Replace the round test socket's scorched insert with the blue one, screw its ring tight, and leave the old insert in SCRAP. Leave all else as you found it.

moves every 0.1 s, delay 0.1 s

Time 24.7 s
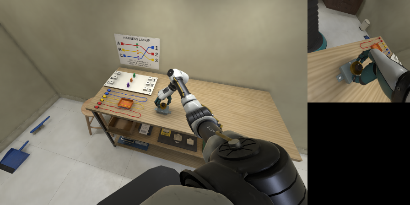C548 R519661389501600500403501478051t515515624i524580625m506580625r490543556l478541551e551607320 E469548

R498498498500551501500r501497504
R499498498501551501500r500498504l500500502
R499499498501551501500
R499499499501551500500r500500502
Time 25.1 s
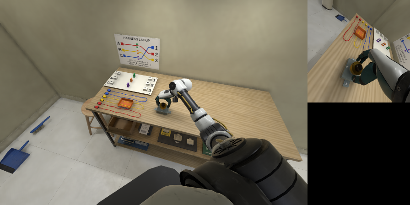C548 R518661389501600499410501544050t515514624i524579625m506579625r490539562l478540556e564615305 E469548

R499499500500552500500r500501502l500500502
R499500500500554500500
R499500500500555499500
R499499500500556499500l501500501
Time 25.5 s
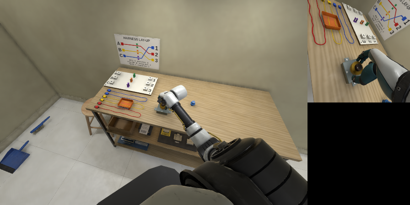C548 R518661389499600499462501592050t515514624i524579625m506579625r490540565l478540558e558624294 E469548

R499499500500557498500
R500500499500558498500
R499500499500558498500l500499501
R499499499499558499500
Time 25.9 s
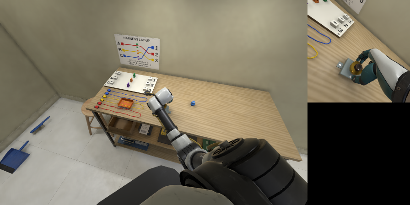C548 R519661389499600500538501592050t515514624i524579625m506579625r490540566l479540559e538627292 E469548

R499499500499558499500
R499498500499559499500
R499498499499558499500t500503500i500498500m500498500
R500497498499551499500t500505500i500495500m500496500
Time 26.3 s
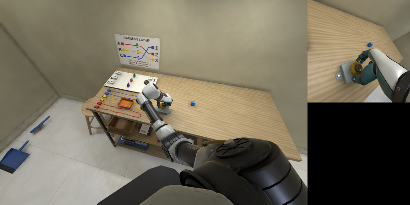C548 R519661389498600500593501537050t515514624i524579625m506579625r490540566l478539560e522620303 E469548

R500497498499542499500t500505500m500496500
R500498498499526499500t501500500i500495500m500496500
R500499498t501500500i500499500m500499500
R500499498500494500500t501509499i499497500m500497500l501500499
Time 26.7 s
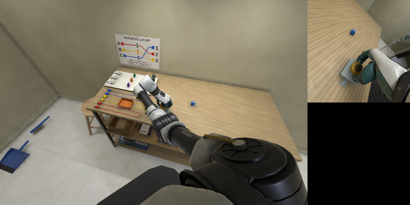C548 R519661389500600500598500480044t514516625i524575625m506576625r490540566l478539560e514607316 E469548

R499498498500479500500t501523496i499492499m500492498r500500497l501501498
R499498498500464500500t502533491i498486497m500487496l501500497
R500498498500453500500i499485496m500486495r500500497l501500497
R500498498500445500500t502531491i498483496m500484495r500500497l501500497
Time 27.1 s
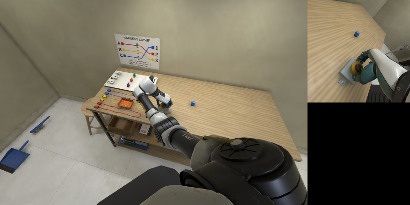C548 R519661389500600500600500503041t515519624i524574625m506575625r490540564l479539558e517612311 E469548

R501498498501443500500t501529492m500485496r500500497
R500497498501443500500t501528492i498485497m500486496r500500497l500500498
R500497498501443499500t500526493i498486497m500487496r500501497l500500498
R500497498501443499500t499524494i499487498m500489497l500500498
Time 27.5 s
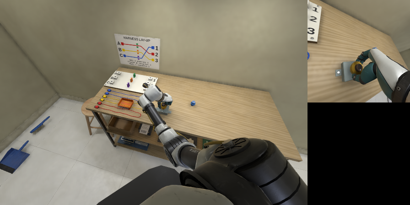C548 R519661389499600499570501571040t516519625i524574625m506574625r490540560l479539555e529625296 E469548

R500497498501443500500t499522495i499488498r500501498l500501498
R500497498500443500500t499520495m500490497r500501498
R500497498500443500500t499519496i498489498l500501499
R500497498500443501500t499518496m500490497r499501499l500501499
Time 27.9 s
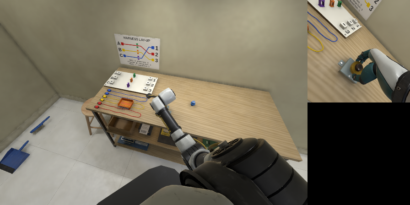C548 R519661389501600499500501600040t515519624i525574626m506575625r490541558l479540552e547627291 E469548

R500497498500444501500r499501499
R500496498500446501500m500489497l500501499
R500496498500447501500t501519496r500501499
R500496499500448501500
